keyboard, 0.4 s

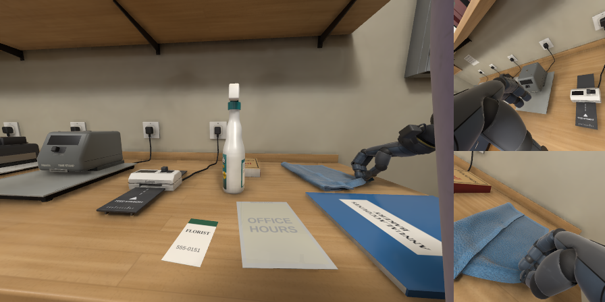R 394 136 415, -27 96 7, -5 -9 100, 0, tips 17 37 103, 26 49 106, 7 49 106. L -196 -207 177, 0 100 0, 64 0 -76, 83, tips 17 11 104, 26 -92 107, 7 -92 107. Head -40 9. Camera 163, 0 15 99, 100 0 0

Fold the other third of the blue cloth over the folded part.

R> a5 r12 w2 i1 q1 l16 thumb 0 1 -1
